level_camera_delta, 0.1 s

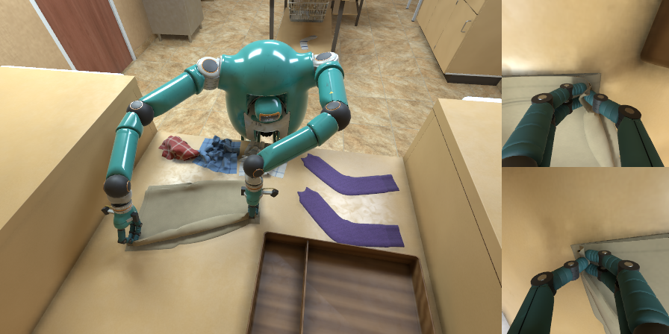R -462 848 393, -11 95 -30, 19 31 93, 0, tips 0 -5 142, 12 7 145, -12 6 145. L -33 847 486, -6 99 -14, -9 -14 -99, 0, tips 0 7 143, 12 -6 144, -12 -7 145. Base. Camera 878, -4 77 64, 100 5 0

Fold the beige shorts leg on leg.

R500499496t500515492i500486493m500486494 L500499496t500484491i500512494m500513494 B500500500
